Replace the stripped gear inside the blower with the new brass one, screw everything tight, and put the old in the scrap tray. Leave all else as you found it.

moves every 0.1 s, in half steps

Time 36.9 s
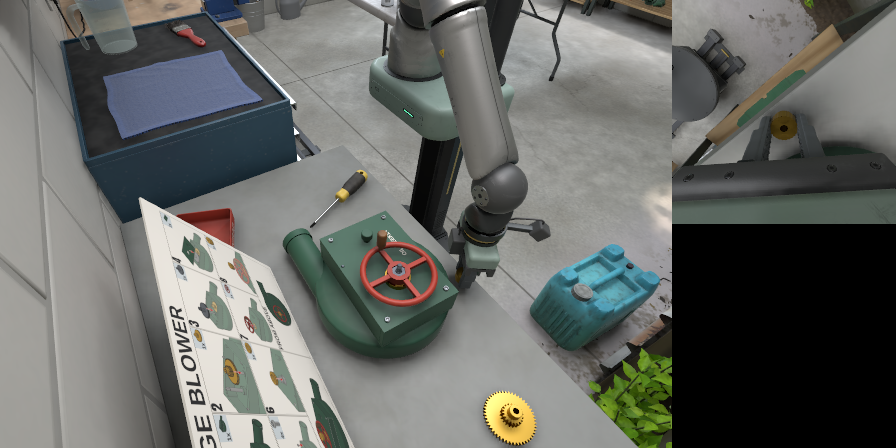C548 R555652353500600500491500400028e530530412

R500502500
hold
R500502500500500500516
hold
hold
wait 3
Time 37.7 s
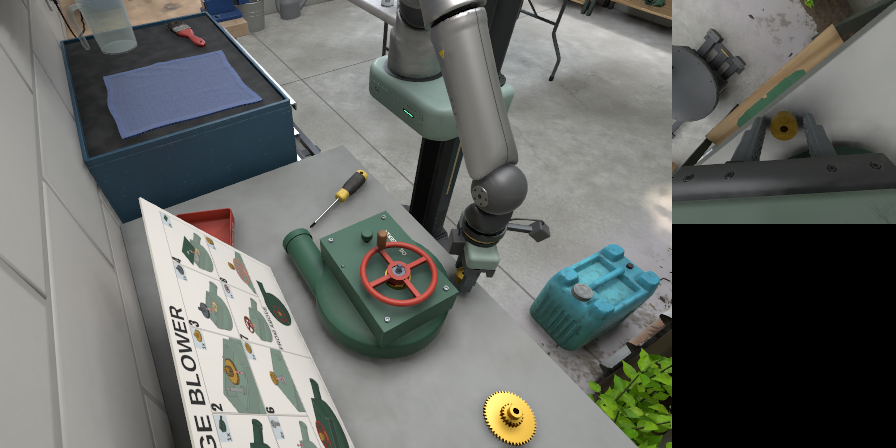C548 R555652353500600500491500400044e530530412

R500482500
R500462500500502500500
R497436499500504500500
R492416498500510500500
R484406493500522500500
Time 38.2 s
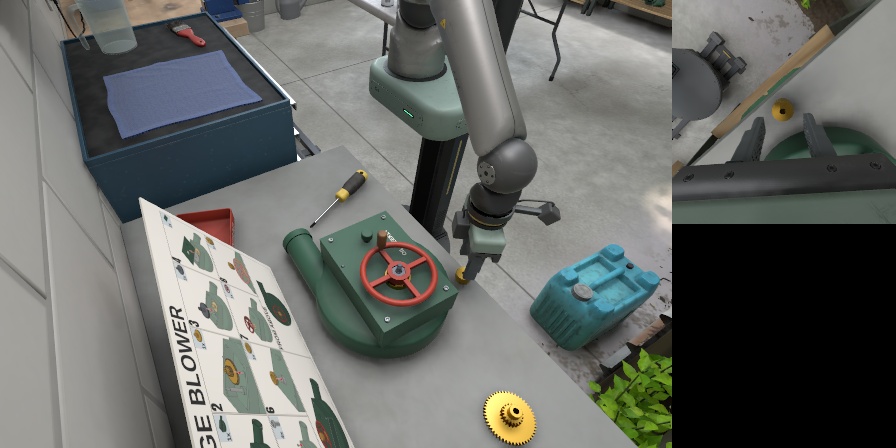C548 R555639353500600500486500401044e529522417

R476408487500534500500
R460416480503554501500
R447424473503572501503
R439438469500586500500
R434454467500594500500
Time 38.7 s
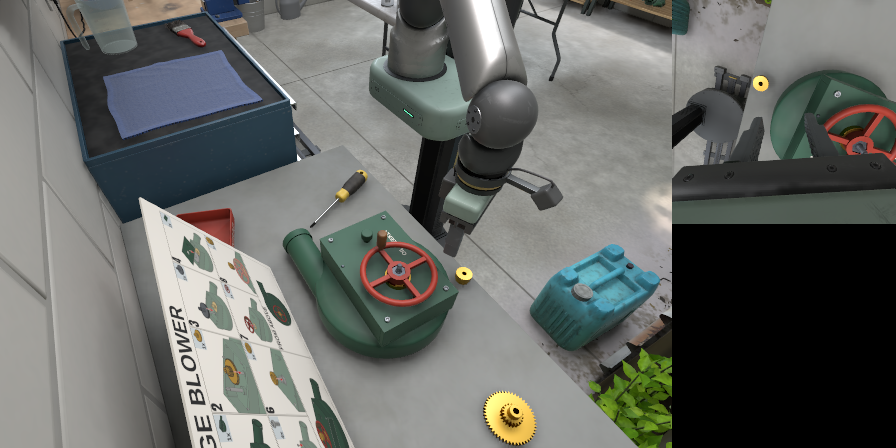C548 R543616347500600501434500425047e529513424

R430470465500596500500
R430478465500596500500
R433482465500594500500
R438482470500590500503
R451488476500570500500
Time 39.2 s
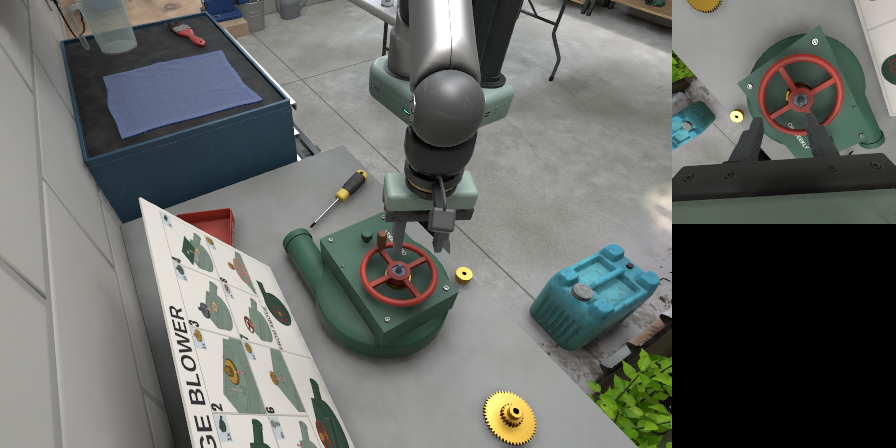C548 R524610338501600501400501507050e529517421

R467492484498544501500
R486496492498522501500
R496498498
hold
hold
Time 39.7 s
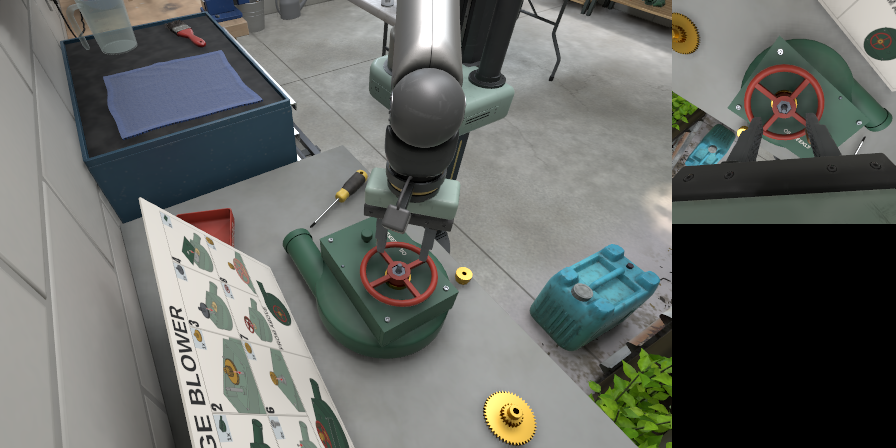C548 R519608336501600500404501528050e529518420

R500514500
R499530498501500502500
R499542498
R502546499
R500546500
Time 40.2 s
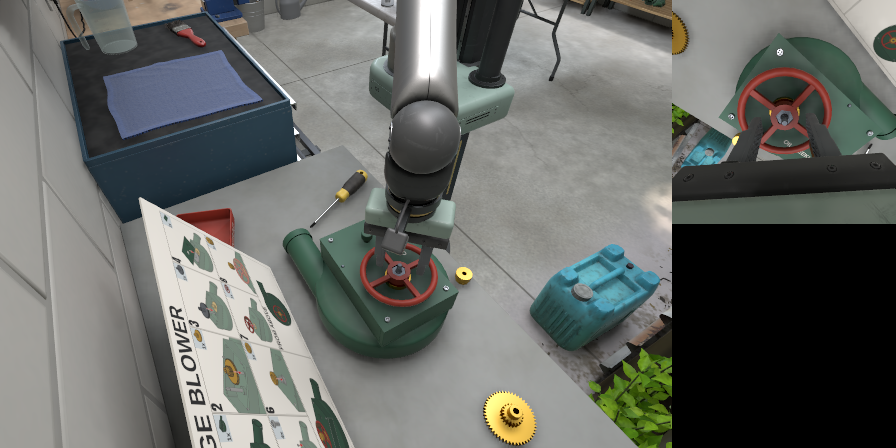C548 R520618335500600500404500528050e528522418

R498538501
R498526501
R500514500
hold
hold
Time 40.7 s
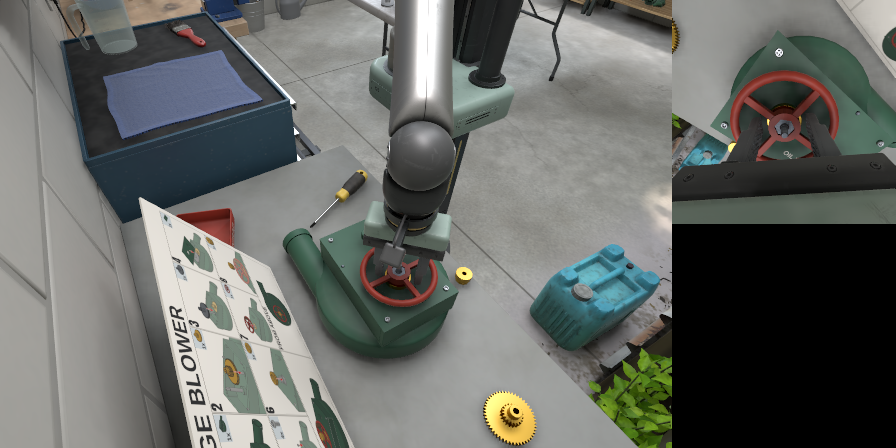C548 R520623335500600500404500528050e528524416

R500500500500500500460
R500500500500500500460
R500500500500500500460
R500500500500500500490
R500500500500500500490
R500500500500500500490
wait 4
R500482500
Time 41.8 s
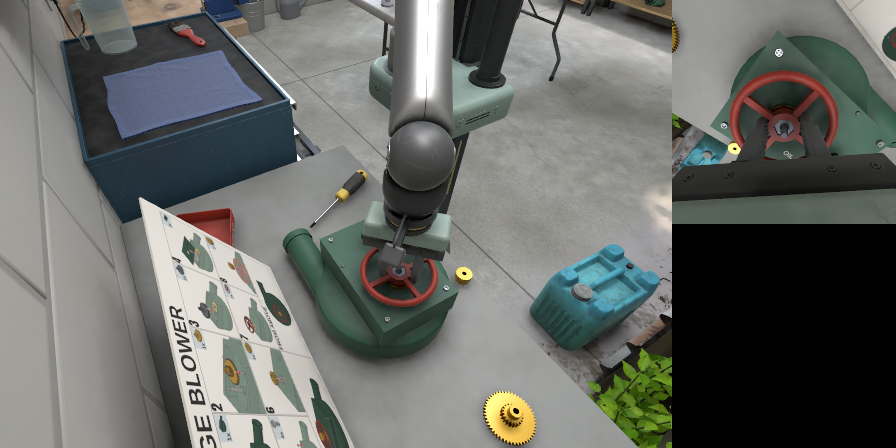C548 R520623335500600500404500528036e528524416

R500462500
R500446500500498500500
R508442498502494499500
R540454485500478500500
R576474476500460500500
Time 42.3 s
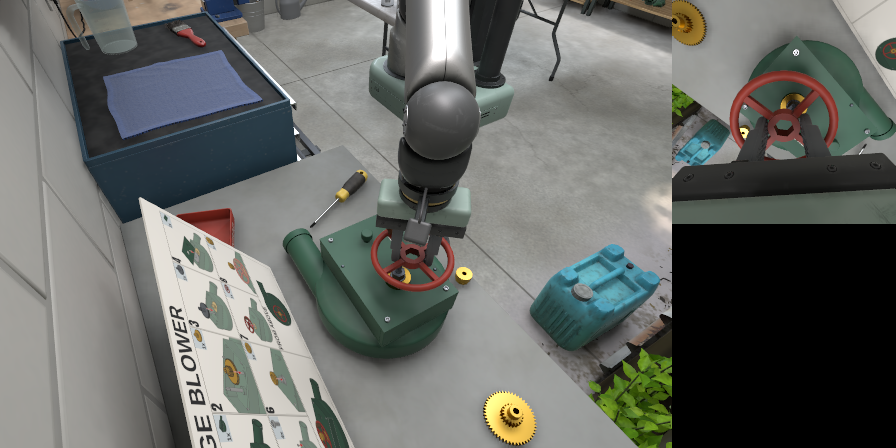C548 R526610333500600500401500516036e530520418

R596496470500450500500
R600512468500448500500
R602516467500446500500
R602518467500446500500
R590532472498452501500
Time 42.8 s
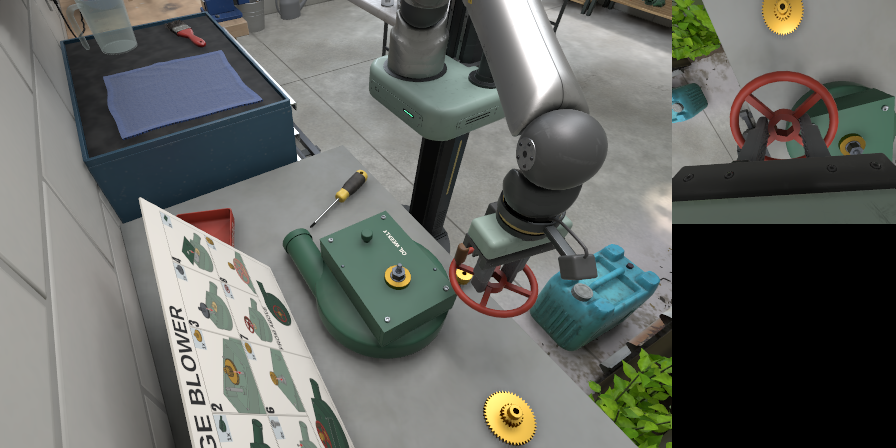C548 R553614324500600500406500465035e541529411

R575552477498460501500
R543578486499478498500
R513596495499494498500
R497604499
R498602501500500500500
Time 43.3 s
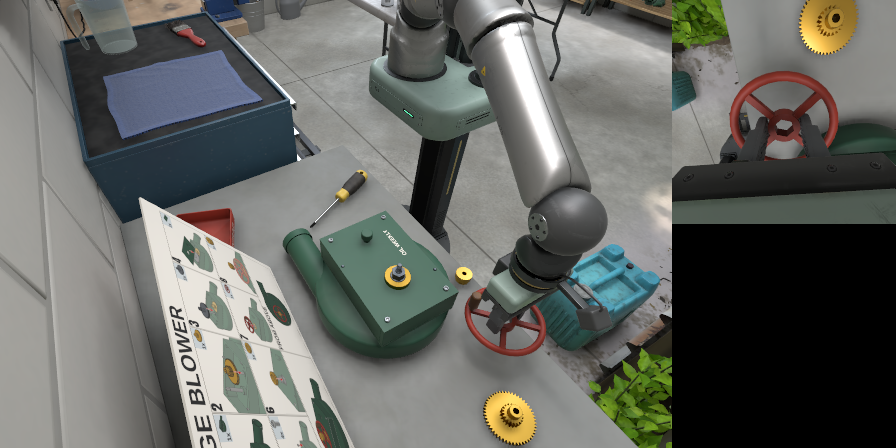C548 R561639322500600500412500452035e545544404

R501586502
R500564500
R500540500
R498522501
hold
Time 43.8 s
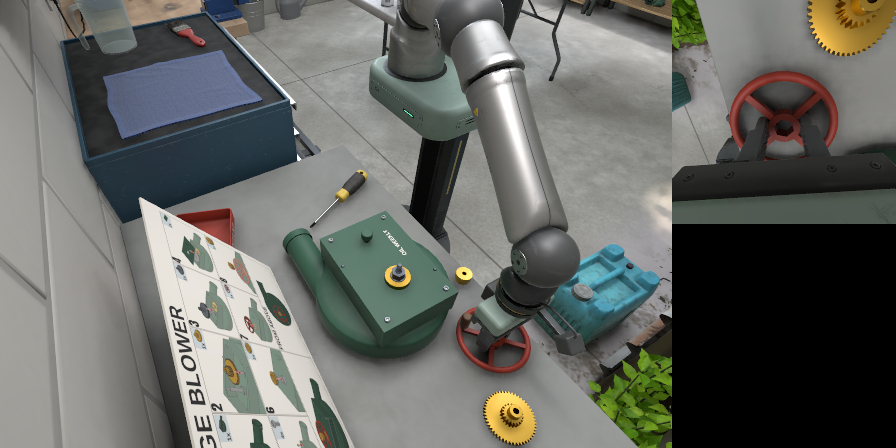C548 R561653322500600500412500452035e546554402

hold
R500502500500500500514
hold
hold
hold
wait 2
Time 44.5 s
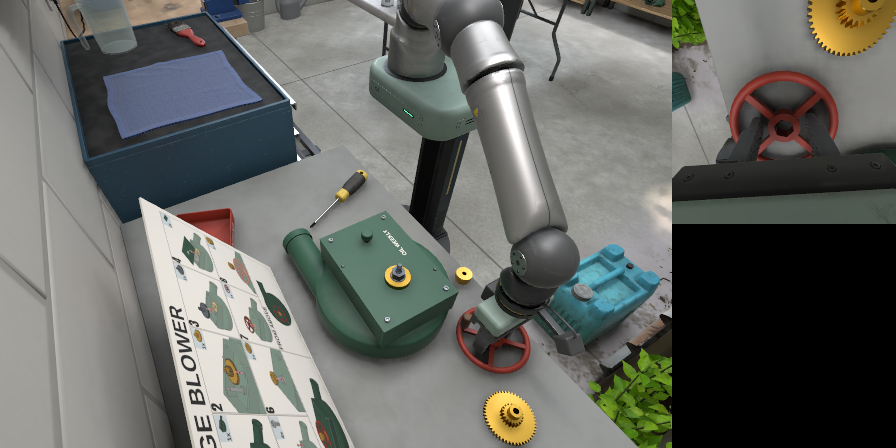C548 R561653322500600500412500452049e546554402

R500482500
R498460501
R495434503500502500500
R490416503500504500500
R481406507500510500500
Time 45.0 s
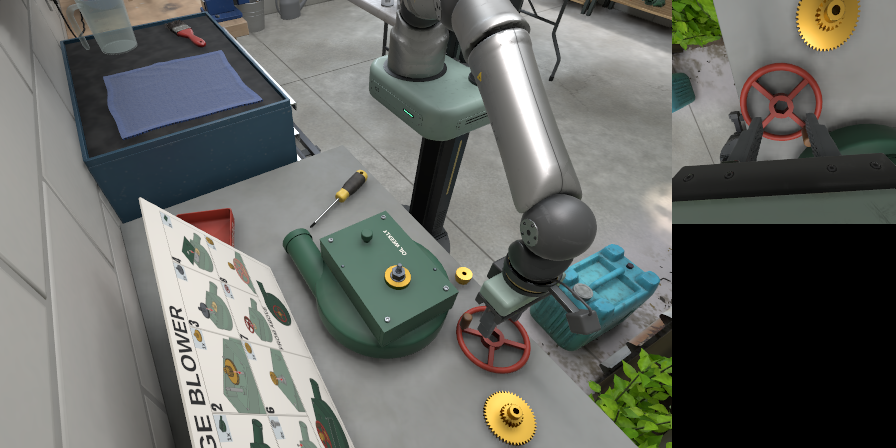C548 R560637322500600499411500454049e545545404

R467406511500516500503
R451414515502522499500
R438424521502528499500
R425438523501534502500
R418450526501538502500
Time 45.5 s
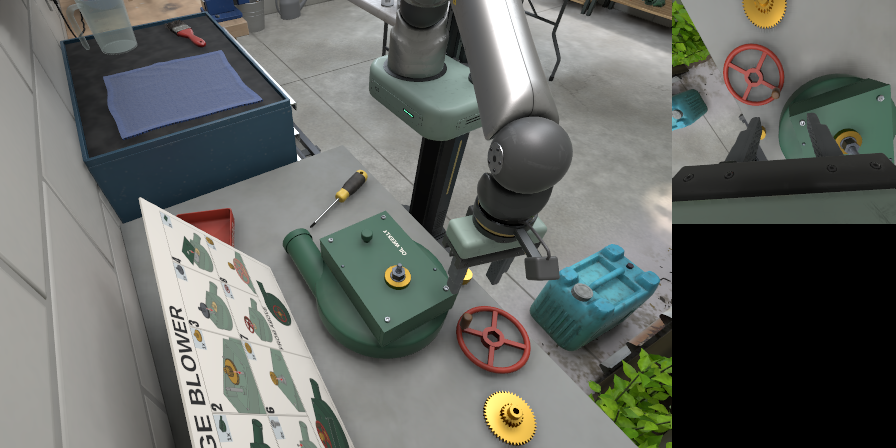C548 R543616328500600500402499479052e538528412

R412460529502540499500
R409470531502542499503
R414496528500540500500
R425520523500534500500
R453534514500522500500
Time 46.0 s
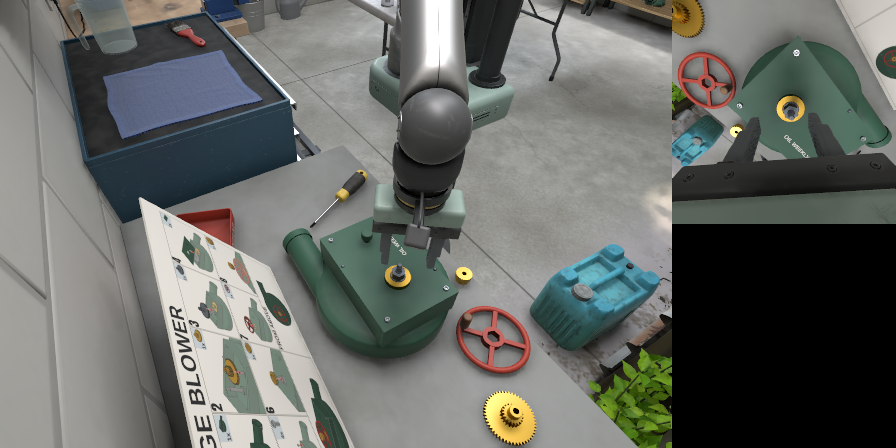C548 R520614335500600500401500515055e529521418

R482536506
R498522501
R500506500
hold
hold
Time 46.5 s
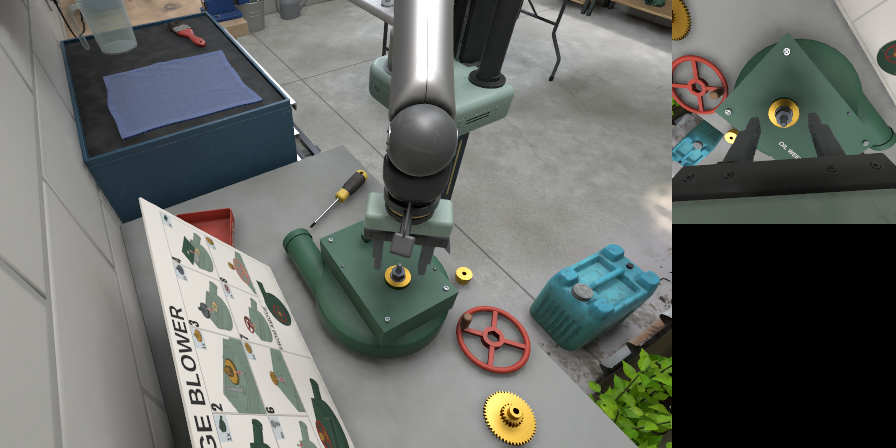C548 R519618336500600500401500517055e527522418

R502512499
R502526499500502500500
R500532500
R500528500
R500518500
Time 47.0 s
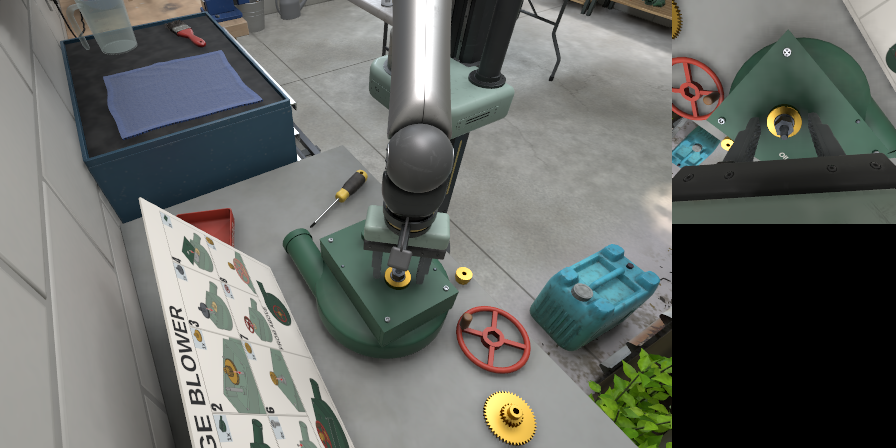C548 R520624335500600500402500518055e527525416

R500512500
hold
hold
R500500500500500500460
R500500500500500500460
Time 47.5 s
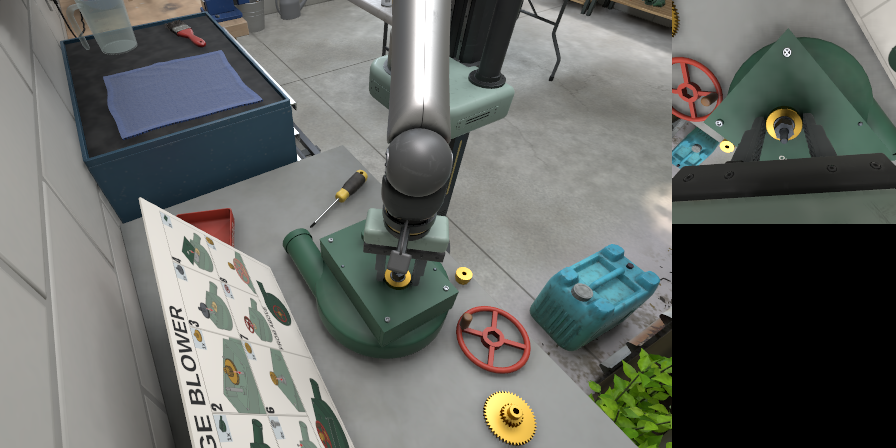C548 R519626335500600500402500518040e527525416

R500500500500500500460
R500500500500500500490
R500500500500500500490
R500500500500500500490
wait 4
R500482500
R500464500
R501450502
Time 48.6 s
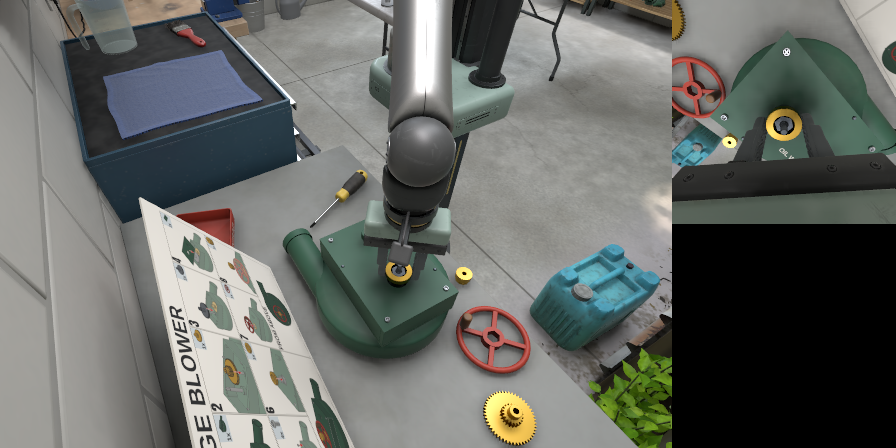C548 R520620336500600500402500518040e527524417

R501444502
R505436509502502499500
R513436522500506500500
R528468551500514500500
R542504578500520500500
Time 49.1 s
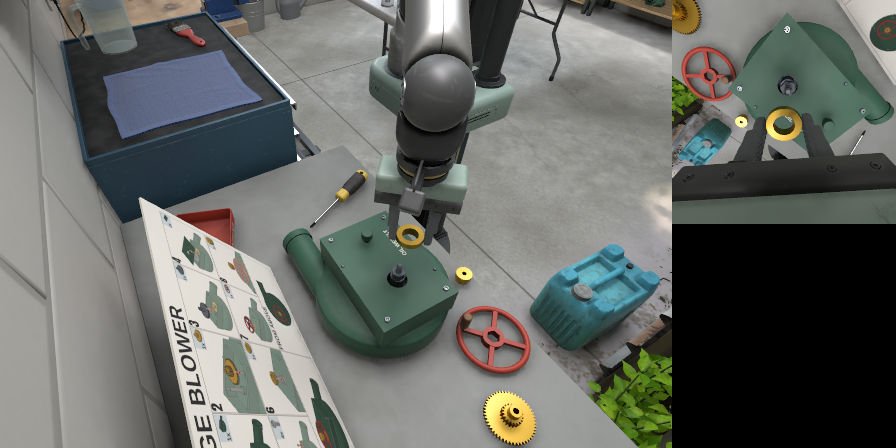C548 R524608344500600500403500525040e530513424

R545530587500522500500
R545542587502524499500
R544554581502522499500
R540562574501520502500
R534574566500518500500
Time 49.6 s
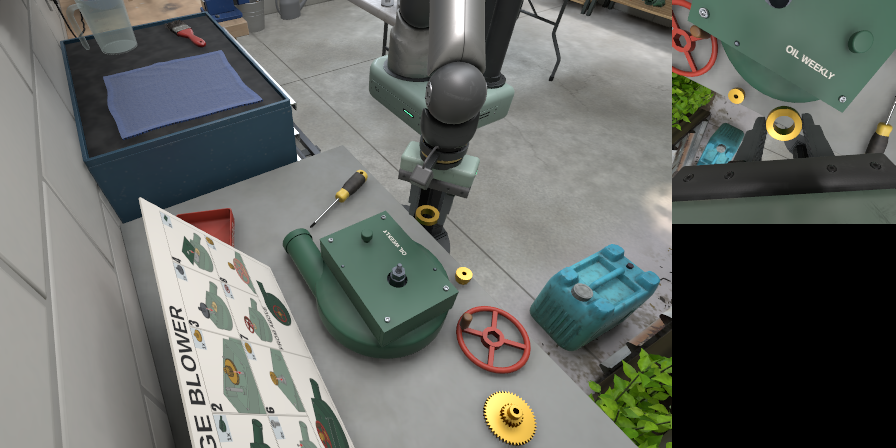C548 R536622366500600500411500545040e537503433

R530586554502514499500
R522594541502510499500
R515594526500508500500
R507582516
R502566508
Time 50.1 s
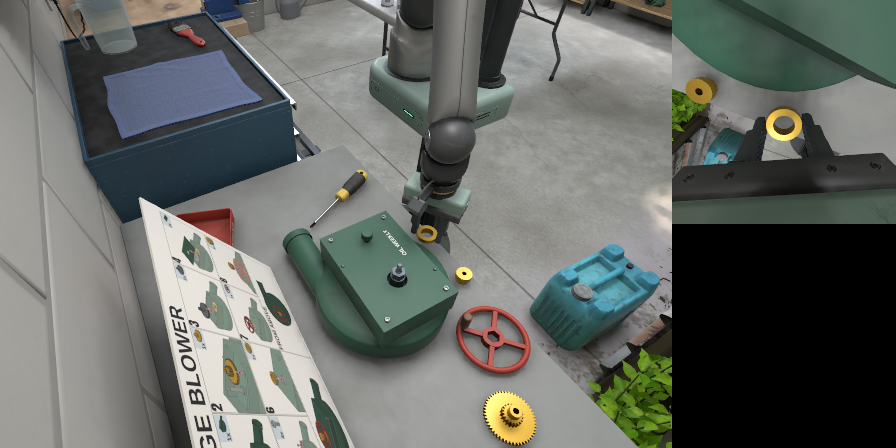C548 R541647375500600500414500552040e540511424

R501542502
R502524499
R500510500
hold
hold
R500500500500500500515
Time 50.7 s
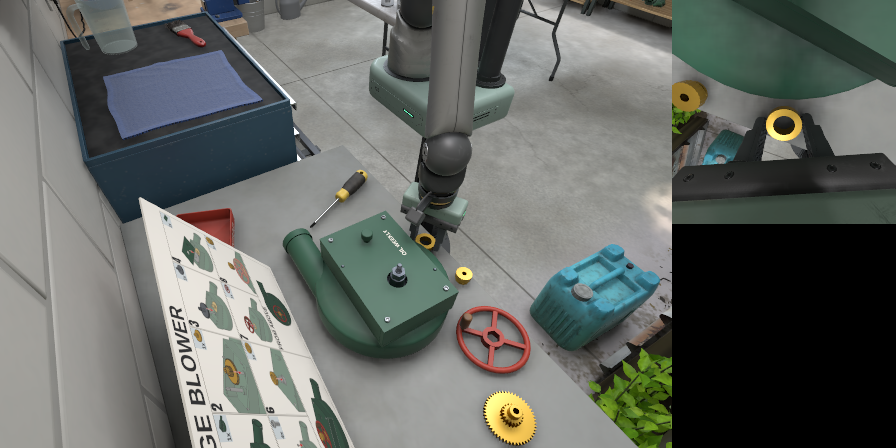C548 R541652375500600500414500551040e540515421

hold
hold
hold
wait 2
R500484500
R498466504
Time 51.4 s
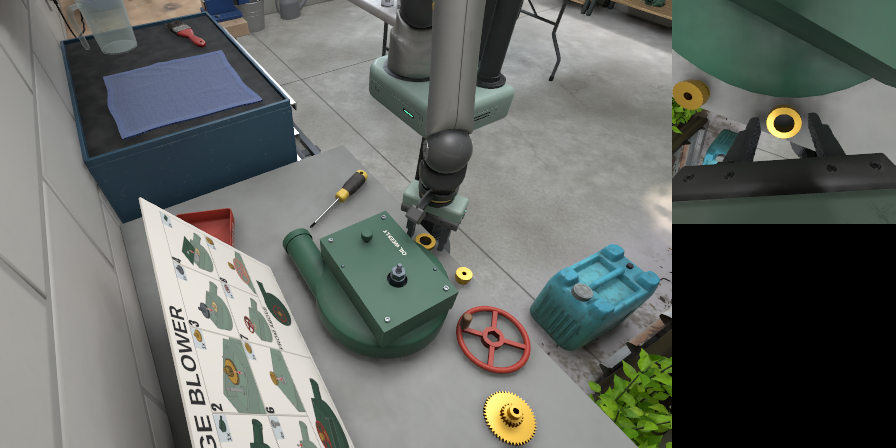C548 R541649375500600500414500551055e540514421

R481452523500502500500
R462450541500504500497
R446466558500504500500
R436484568500506500500
R432492573500506500500
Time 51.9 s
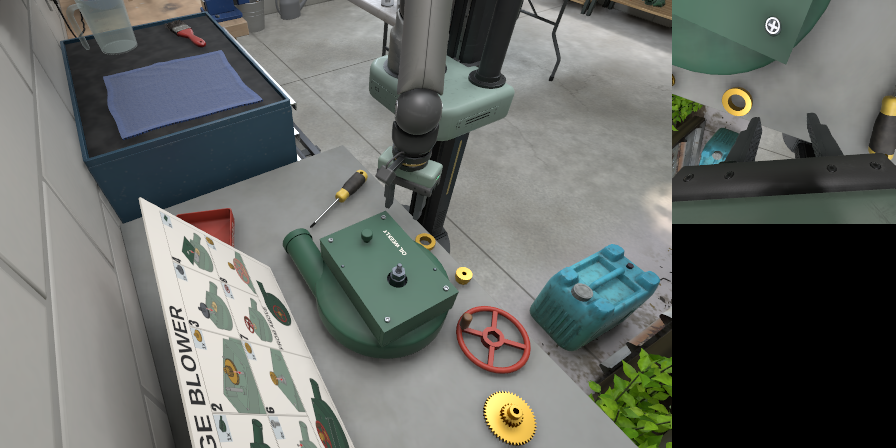C548 R527640389500600500416501555052e533503433

R433492575500506500496
R433492575
R432492573503504501500
R433492570503506501500
R439494566500506500497
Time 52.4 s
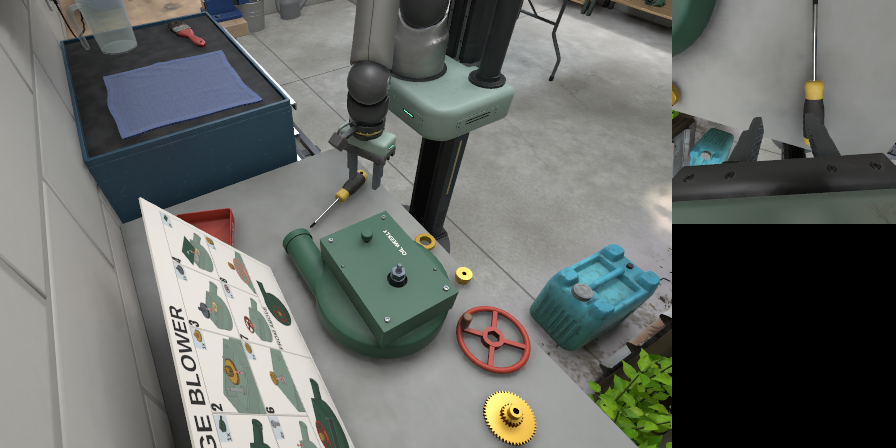C548 R509638410500600500419500559045e522498444

R453494554500504500500
R469496535
R486498515
R496500505
hold
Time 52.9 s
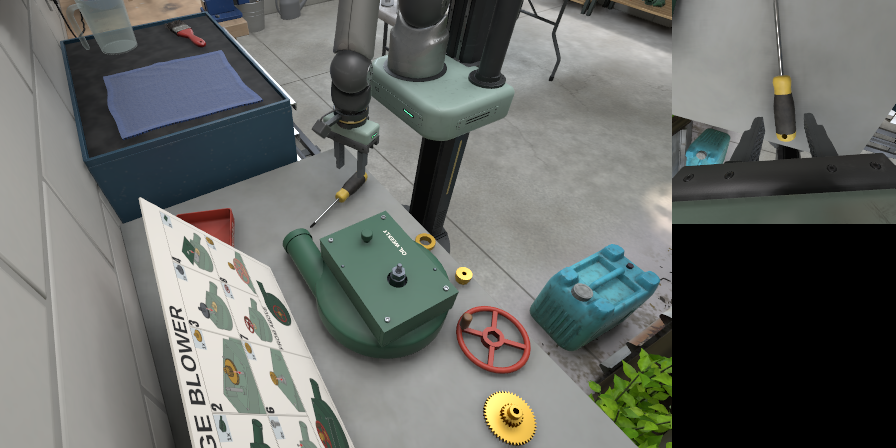C548 R503637416500600500420500560045e518496450

R500500500500502500500
R500502500
R500514500
R501528502
R501538502500502500500
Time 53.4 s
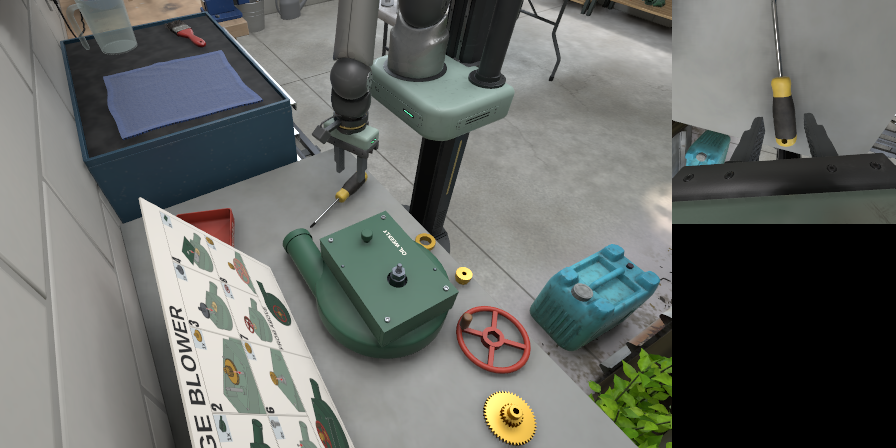C548 R503642417500600500421500561045e517498447

R503544501
R502546499
R500540500
R498528501
R500516500
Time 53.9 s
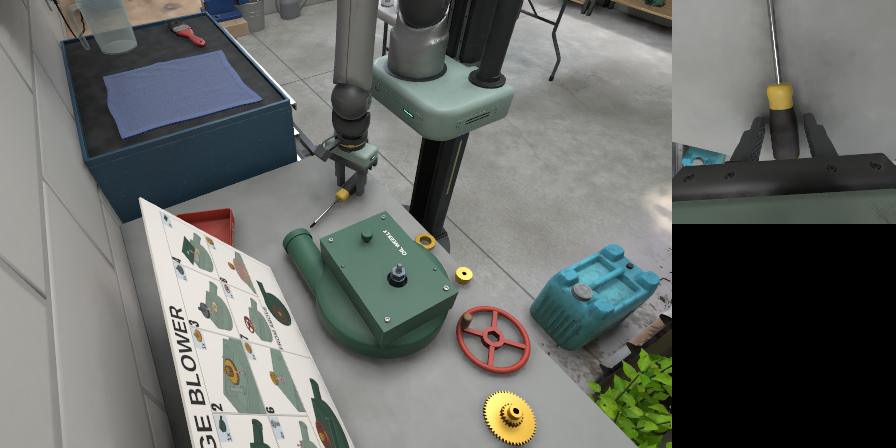C548 R503652417501600500421500561045e513506439

hold
R500502500
R500500500500500500460
R500500500500500500460
R500500500500500500463
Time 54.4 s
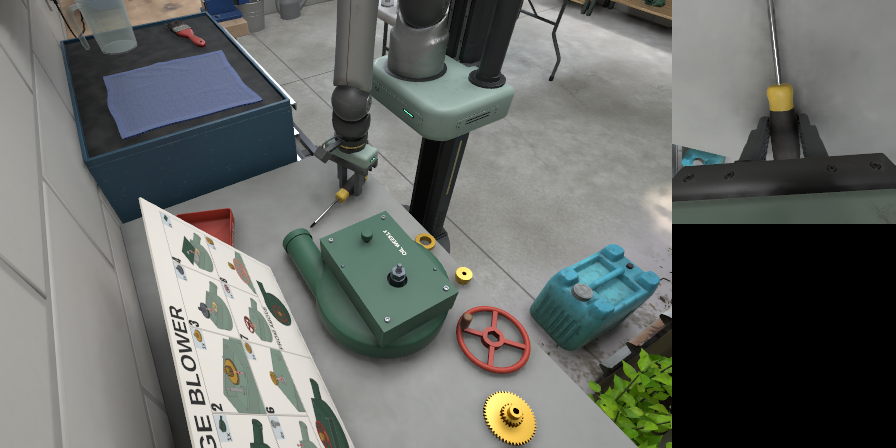C548 R503652417500600500421500561032e513506438

R500500500
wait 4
R502484499500504500500
R507466496500514500500
R519460489500546500500
R530466484500578500500
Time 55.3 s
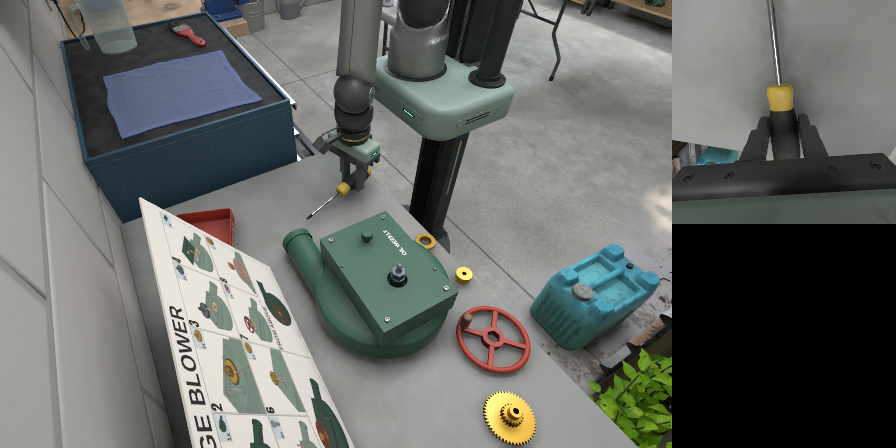C548 R505647415500600500433500574032e517502441

R537484480500590500500
R534502480500588500500
R522526487500558500500
R510542494500526500500
R502534496
